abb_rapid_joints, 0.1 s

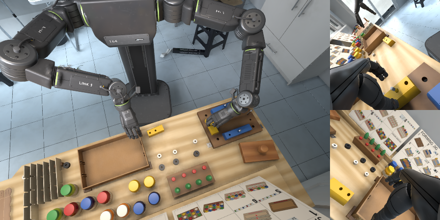R joints 104 19 -123 115 47 -56 99, 471 6 122, -1 0 -100, 95 31 -1, 81, tips 13 -10 103, 18 89 104, 3 90 105, -11 90 102, -24 88 86. L joints 85 73 -114 84 134 -52 -88, 458 381 58, 1 1 -100, -25 97 1, 50, tips 13 -8 105, 20 -71 105, 5 -70 106, -8 -34 55, -18 -33 48. Torso joints 674. Base. Camera 759 122 845, -44 3 -90, 8 100 -1
T_ROB_R: MoveAbsJ [104.0,19.0,-123.2,115.4,46.7,-56.4,98.9], vmax, fine, tool0;
T_ROB_R: g_MoveTo 80.6;
T_ROB_R: Set_thumb [12.5,-10.5,103.3];
T_ROB_R: Set_index [17.7,89.1,104.2];
T_ROB_R: Set_middle [3.3,89.7,105.3];
T_ROB_R: Set_ring [-10.5,90.0,102.2];
T_ROB_R: Set_little [-23.6,87.9,85.7];
T_ROB_L: MoveAbsJ [85.4,73.1,-113.7,84.3,134.0,-51.9,-88.4], vmax, fine, tool0;
T_ROB_L: g_MoveTo 50.2;
T_ROB_L: Set_thumb [12.5,-7.6,104.9];
T_ROB_L: Set_index [19.5,-70.5,105.4];
T_ROB_L: Set_middle [5.2,-70.2,105.8];
T_ROB_L: Set_ring [-8.2,-34.0,55.1];
T_ROB_L: Set_little [-18.2,-33.1,48.3];
Set_torso [674.4];
Set_base [0.0,0.0,0.0];

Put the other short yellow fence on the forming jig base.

T_ROB_R: MoveAbsJ [95.1,11.7,-122.3,109.2,40.6,-59.6,102.5], vmax, fine, tool0;
T_ROB_R: Set_thumb [12.5,-10.3,103.3];
T_ROB_R: Set_index [17.8,89.0,104.3];
T_ROB_R: Set_middle [3.3,89.6,105.3];
T_ROB_R: Set_ring [-10.6,89.9,102.2];
T_ROB_L: MoveAbsJ [88.2,74.3,-113.3,85.7,132.4,-54.5,-85.6], vmax, fine, tool0;
T_ROB_L: g_MoveTo 50.6;
T_ROB_L: Set_thumb [12.6,-7.7,105.0];
T_ROB_L: Set_index [19.5,-70.2,105.4];
T_ROB_L: Set_middle [5.1,-70.0,105.8];
T_ROB_L: Set_ring [-8.2,-34.0,54.9];
T_ROB_L: Set_little [-18.2,-33.1,49.3];
Set_torso [671.3];
Set_base [0.1,0.0,0.0];
